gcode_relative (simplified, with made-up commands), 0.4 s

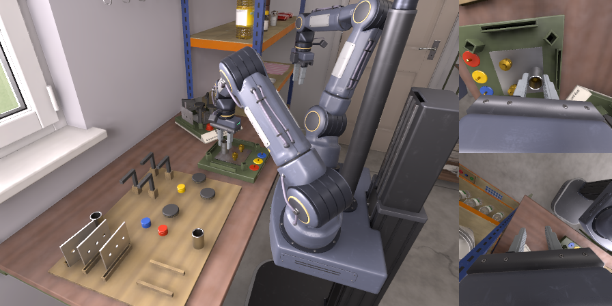R 191 -484 1113, 0 0 -100, -58 82 0, 40. L 410 -164 927, 1 0 -100, 96 -27 1, 30. Base. Camera 112 713 1482, 26 -80 -54, -95 -31 2

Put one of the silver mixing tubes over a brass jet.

T2 G91 G1 X0.0 Y0.0 Z0.0 A0.0 B0.0 C0.0 S44.6
